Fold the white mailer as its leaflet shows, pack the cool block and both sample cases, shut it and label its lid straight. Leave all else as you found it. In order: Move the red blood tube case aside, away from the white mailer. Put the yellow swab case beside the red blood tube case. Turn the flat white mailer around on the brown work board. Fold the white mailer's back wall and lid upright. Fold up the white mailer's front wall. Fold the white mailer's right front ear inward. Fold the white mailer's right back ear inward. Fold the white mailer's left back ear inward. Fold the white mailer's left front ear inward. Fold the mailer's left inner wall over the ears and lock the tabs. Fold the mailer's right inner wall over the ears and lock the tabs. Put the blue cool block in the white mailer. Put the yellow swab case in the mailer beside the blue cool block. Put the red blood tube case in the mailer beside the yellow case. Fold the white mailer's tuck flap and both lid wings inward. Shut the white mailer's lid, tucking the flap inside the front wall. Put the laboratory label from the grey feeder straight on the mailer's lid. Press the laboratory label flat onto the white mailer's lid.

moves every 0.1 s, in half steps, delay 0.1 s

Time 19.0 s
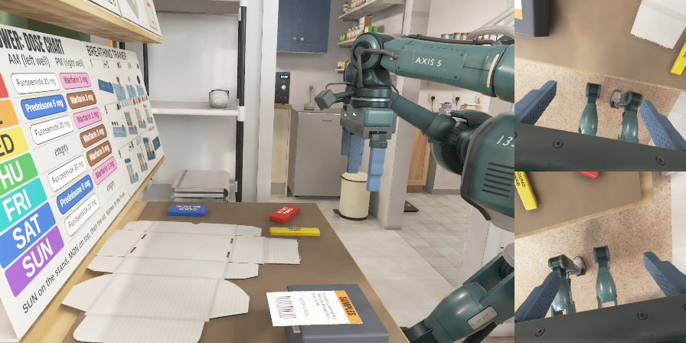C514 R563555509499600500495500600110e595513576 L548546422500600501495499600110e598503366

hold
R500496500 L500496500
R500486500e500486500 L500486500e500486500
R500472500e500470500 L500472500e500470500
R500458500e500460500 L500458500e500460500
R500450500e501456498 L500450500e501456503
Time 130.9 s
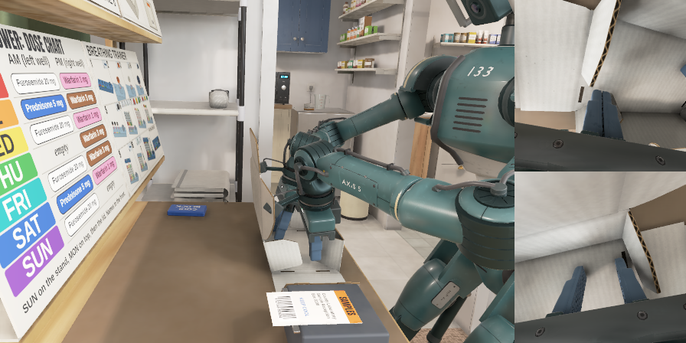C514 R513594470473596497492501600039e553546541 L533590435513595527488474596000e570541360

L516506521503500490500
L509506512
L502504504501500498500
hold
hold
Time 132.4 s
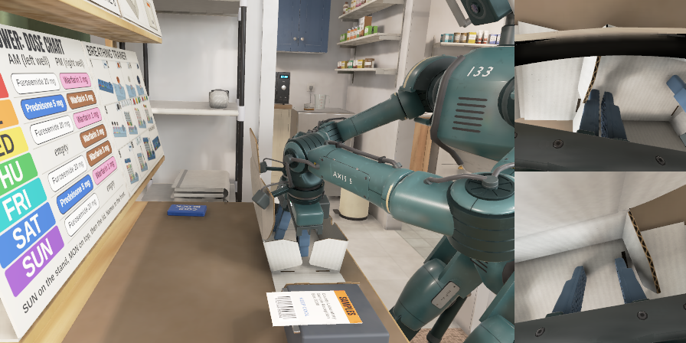C514 R513594470473596497492501600039e553546541 L526582431501597523490477597014e569535356

L504440429491496525500e538464441
L497466408491498525500e555472435
L494490398489498524500e571480432
L492508397489496524500e577482438
L492524408491496525500
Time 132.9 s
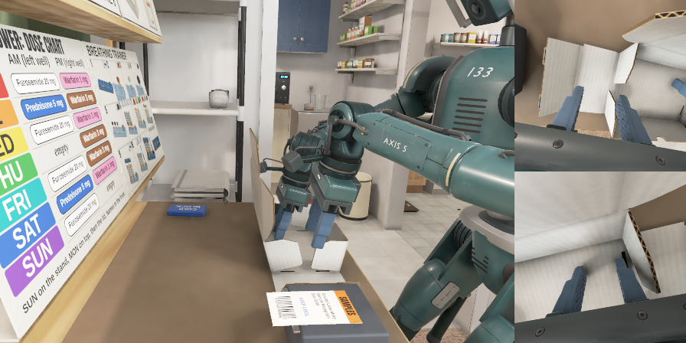C514 R513594470473596497492501600040e553546541 L527571409477596514491484598044e585528339

L492558440491498525500
L492582477492498523496
L493566512503498515500
L492534534512498507488
L493514537504498500500
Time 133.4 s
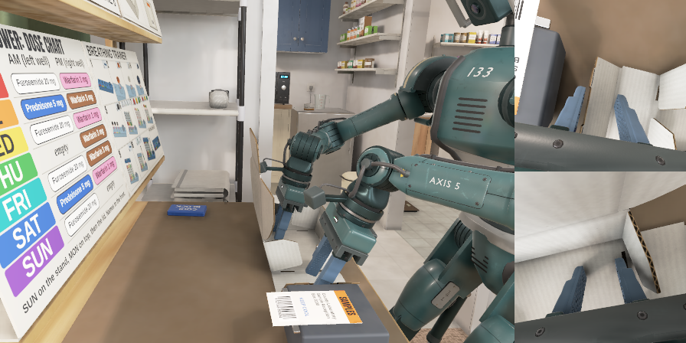C514 R513594470473596497492501600040e553546541 L526586400458590510491485598036e594532335

L495510534492500498483
L495506525483500497500
L497504517481500496481
L497504510483500497500
L497502505487500499500
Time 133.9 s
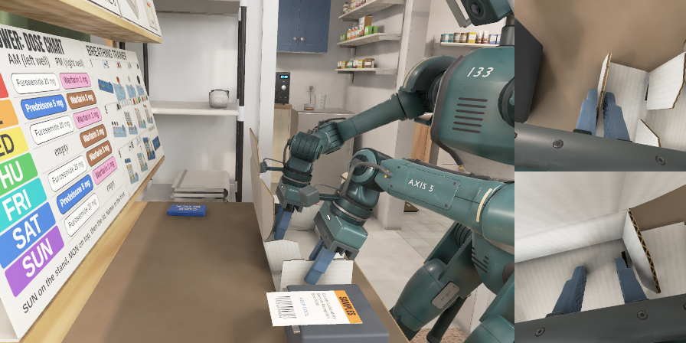C514 R513594470473596497492501600040e553546541 L525587406460592500491495599003e585536342

hold
L497498505
L498486508
L497472510
L497460517
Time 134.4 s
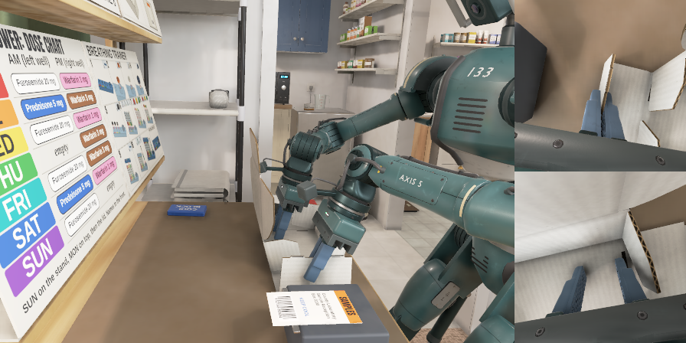C514 R513594470473596497492500600040e553546541 L525585407460592496490501600002e583536343

L496452523e479482509
L495452534e471480515
L494456543e466488524
L493462549502502501500
L493472549
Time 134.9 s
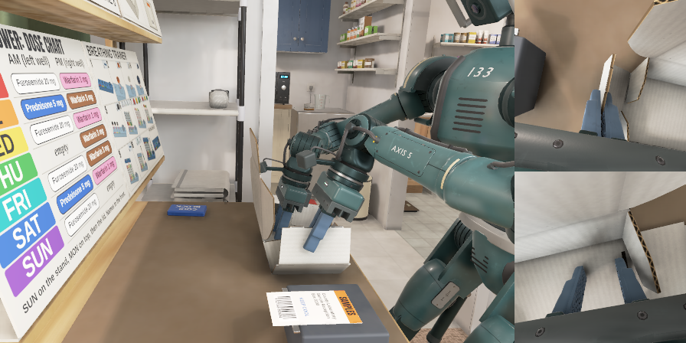C514 R513594470473596497492500600040e553546541 L524573414461592496490501600002e574532349

L492480551
L494486547
L495494529
R501522505499500497503 L496500507
R512504500501494498500 L500510472
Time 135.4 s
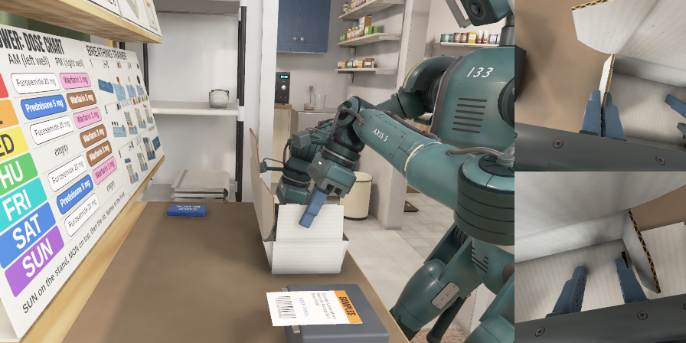C514 R513594470473596497492501600040e553546541 L524569424461592496491501600002e568532356

R521482496504484498507 L502518448502500501520
R531456494506462494500 L503516458
R534438501507442492508 L503504479502500501518
R534436510508432491500 L501484473506500501500
R531438515510428490508e487450523 L500468452515500502500
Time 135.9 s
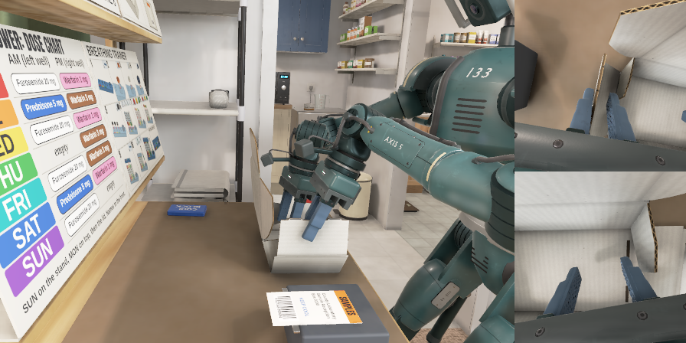C514 R520584470479598494460497591057e551540544 L524571415460592498491499600023e576531347

R523444525512426491500 L501456438522500501500
R513458533512424491508 L501456438527500501500
R502476538510426490500 L498486439527500501500
R494490535510426490506 L496522438526500503507
R491500525509430492500 L490558462522498510500
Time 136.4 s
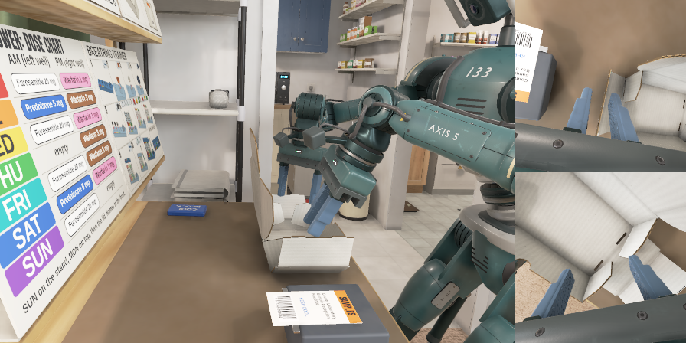C514 R524573477492600494410495543077e550530551 L524563399458589518491477597023e598525332

R488508516509434492505 L485578489517496514500
R488512509508444493500 L492556502510498510500
R490514506506456494500 L499522502
R495508501504476498500
R498504499500492500500
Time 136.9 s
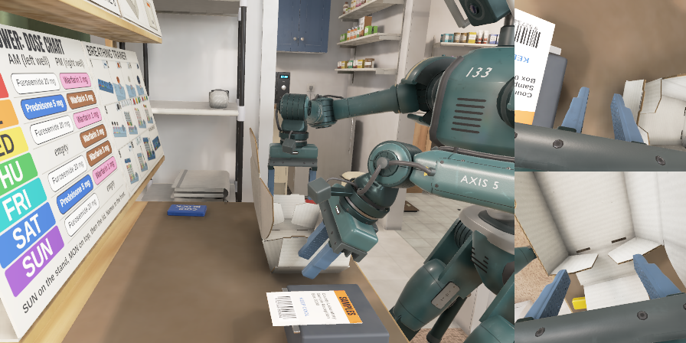C514 R521575481501600500400501493084e549528549 L522575396451583527492465593030e604528330

R500500500
hold
hold
hold
R503500499
R503498499 L500498500
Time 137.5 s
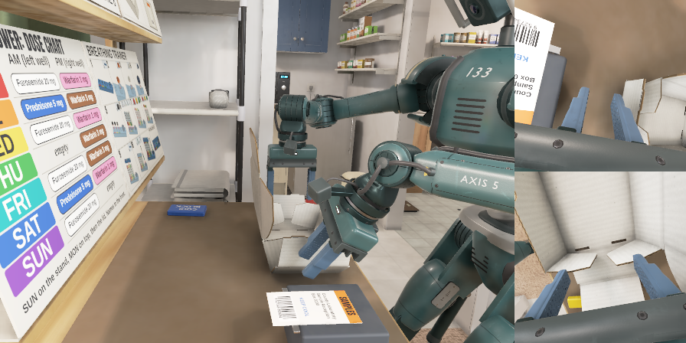C514 R521575481500600499400500491084e549528549 L522575396451583527492465593030e604528330

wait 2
L500500500
hold
R499504502500500500497
R496512502
R495520504500502500497
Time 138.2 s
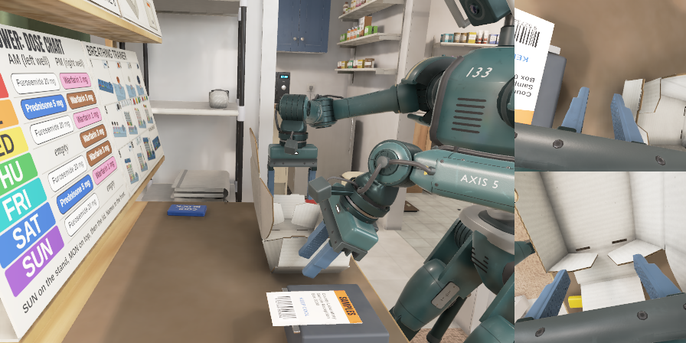C514 R521575481500600499400500491081e549529549 L522575396451583527492465593030e604528330

R498520503
R499516502500500500497 L496500516500498504507e488500505
R502518501501500498500 L488500546499496511500
R503518502502500497497 L483494571498496515513
R503520502 L484484581499496513500
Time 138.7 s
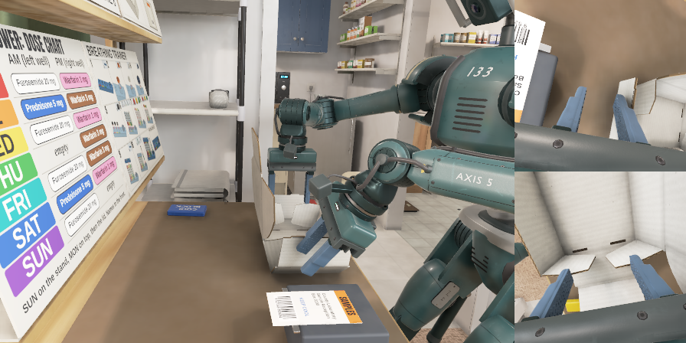C514 R521577481499600499400499492072e550530550 L520574402447581525492466594042e598531333

R503520502501500498497 L486478582498496512508
R503522502 L487482580497494514500
R503520502500500496497 L488492574494496510504
L490504561493498505500
R503520502501500498497 L492514546493500501500
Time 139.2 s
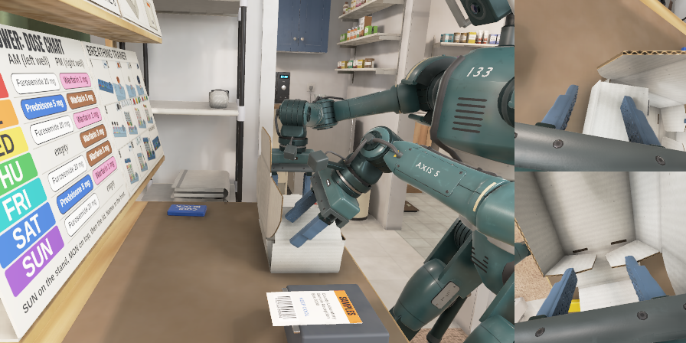C514 R521578481499600500400499492065e550530550 L517571423437575520492468595058e583541346

L496522532494500499500
R502518501501500498497 L498526520496500500497e485508519
L499528511496502500500
R502518501501500498497 L501528503494502499497
L501528498492500498500
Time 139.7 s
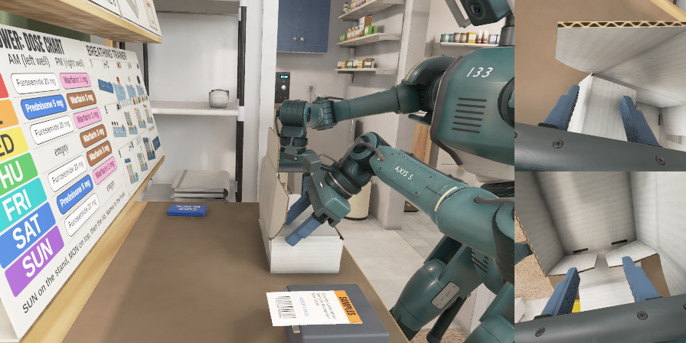C514 R521578481499600500400499492053e550530550 L517576430437576516492473596052e579544352

R502516501499500497497 L500526496492500498497
L499522495492500498500
R502514501501500498500 L499520495489500499497
L499518495488500498500
L499516495485500498497
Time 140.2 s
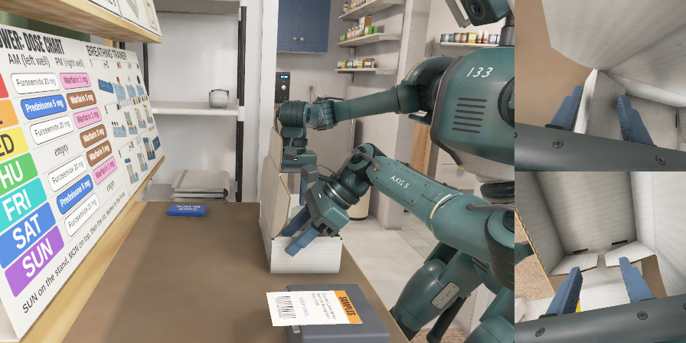C514 R521578481499600500400499492050e550530550 L517582429438578509492482598046e578546354

L499518495480500498500
L498522496479500497497
L498522496480500498500
L499522497487500499497
L499524497
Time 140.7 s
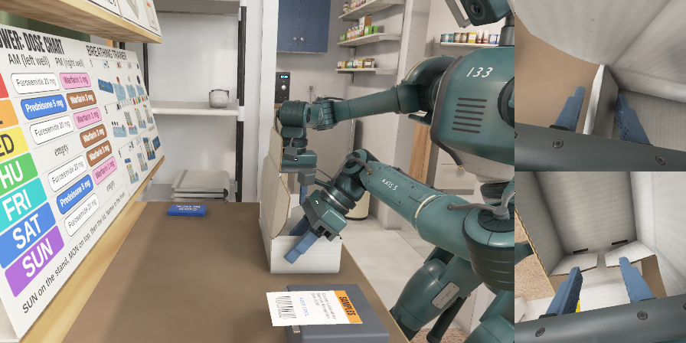C514 R521578481499600500400499492050e550530550 L517587428439579496492499600037e574547359

L500524496499500497497
L499520495
L499518493498498499497
hold
L499516493498500499497
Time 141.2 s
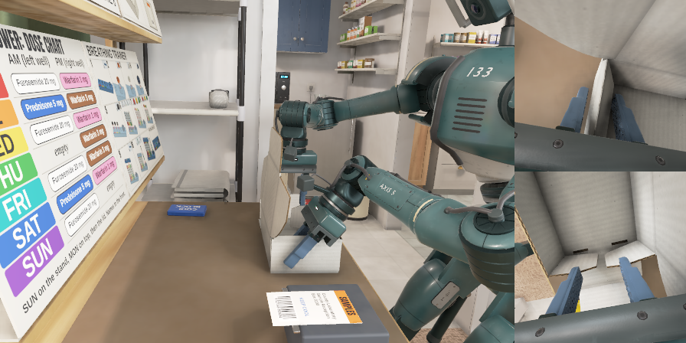C514 R521578481499600500400499492050e550530550 L517589428439579496492499600032e575548359

hold
L498514492499500502497
hold
L498514492499498502497
hold
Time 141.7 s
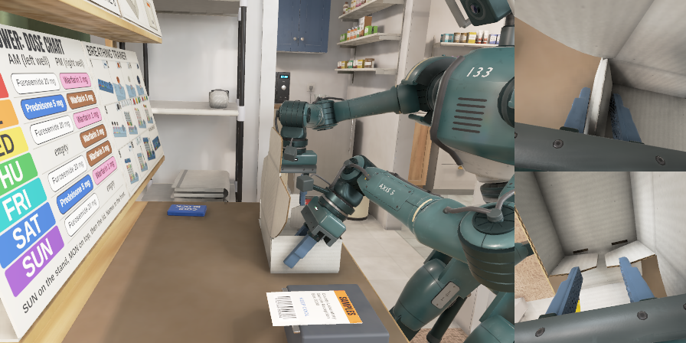C514 R521578481499600499400499492050e550530550 L517590428440580496492500600025e575548359

L498514492499500502497
hold
L498512492499500502497
hold
hold
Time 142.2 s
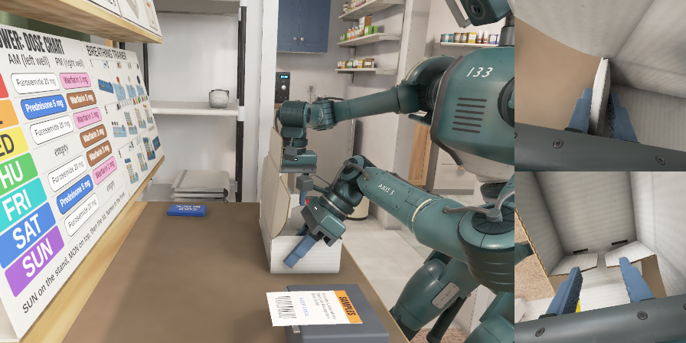C514 R521578481499600499400499492050e550530550 L517590428440580495492500600021e575548359

L497512494501500503490
L498510496501500503490
L497510501501502503492
R502512501 L497512501
R502498501 L497518505
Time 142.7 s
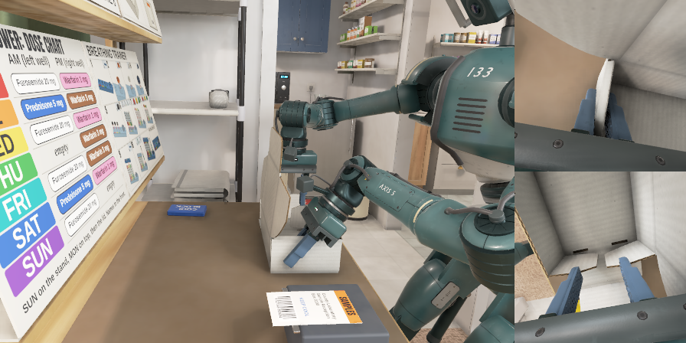C514 R521578481499600500400499492050e550530550 L517590427440580495491499600011e575548358

R502486501 L497526505499500502500
R500484500500500500497 L498538503499500502496e501508505
L498548503499500502504
L497550505500500500504
hold
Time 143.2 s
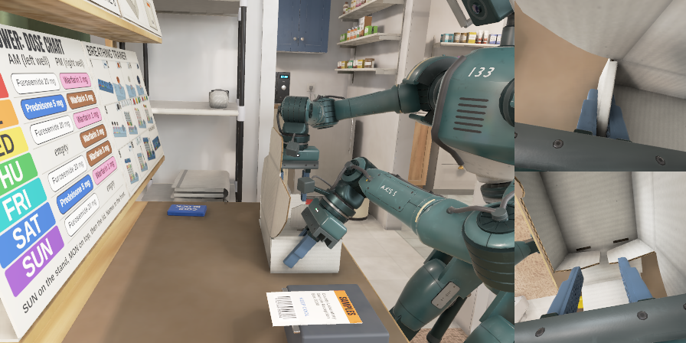C514 R522576481499600500400499492047e550529550 L517590426439579495492499600009e575548358

L497548505500500500500
hold
hold
hold
hold
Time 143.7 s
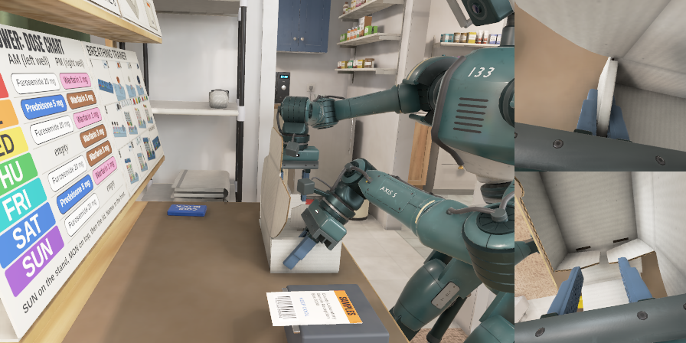C514 R522576481499600500400499492047e550529550 L517591426439579495492500600009e575548358

hold
hold
R491504500
R488506500
hold
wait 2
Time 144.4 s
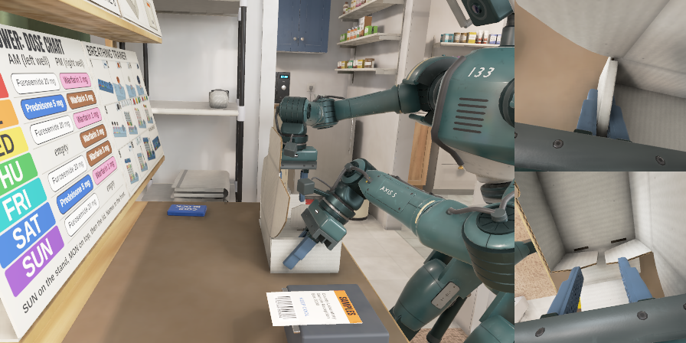C514 R521576482499600500400499492047e549529549 L517591426439579495492500600009e575548358

R502480501499500497513e498484503 L499526506500500500490
R507460504498504499497 L496510507
R507464525494528503500 L483506506
R507480545485556505500 L466504504
R502488554482568508500 L459504500
